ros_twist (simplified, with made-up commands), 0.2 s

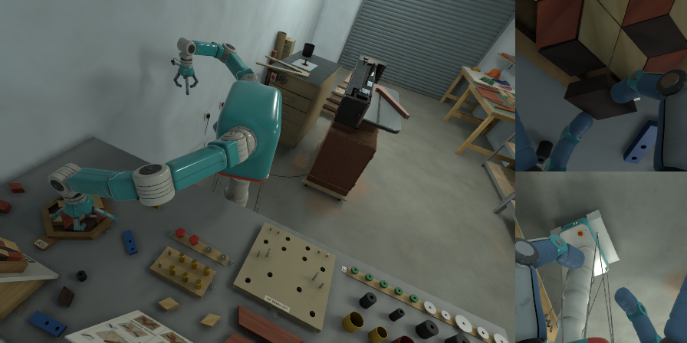R 392 -309 240, 1 0 -100, -93 -37 -1, 40, tips 0 -27 112, 97 0 108, 0 27 111, -96 0 109. L 497 506 64, -1 1 -100, 21 -98 -1, 27, tips 0 20 111, 98 0 107, 0 -20 112, -98 0 106. Base. Camera -1 1001 893, -6 -75 -66, -98 -9 19

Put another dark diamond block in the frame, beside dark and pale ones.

right_twist: {linear: {x: 0.000, y: 0.000, z: 0.000}, angular: {x: 0.00, y: 0.00, z: 0.00}}
right_gripper: {position: 0.040}
right_thumb: {thumb_x: 0.000, thumb_y: 0.000, thumb_z: 0.000}
right_index: {index_x: 0.000, index_y: 0.000, index_z: 0.000}
right_middle: {middle_x: 0.000, middle_y: 0.000, middle_z: 0.000}
right_ring: {ring_x: 0.000, ring_y: 0.000, ring_z: 0.000}
left_twist: {linear: {x: 0.001, y: 0.004, z: -0.008}, angular: {x: 0.00, y: 0.00, z: -0.04}}
left_gripper: {position: 0.012}
left_thumb: {thumb_x: 0.000, thumb_y: 0.000, thumb_z: 0.000}
left_index: {index_x: 0.000, index_y: 0.000, index_z: 0.000}
left_middle: {middle_x: 0.000, middle_y: 0.000, middle_z: 0.000}
left_ring: {ring_x: 0.000, ring_y: 0.000, ring_z: 0.000}
cmd_vel: {linear: {x: 0.000, y: 0.000}, angular: {z: 0.00}}
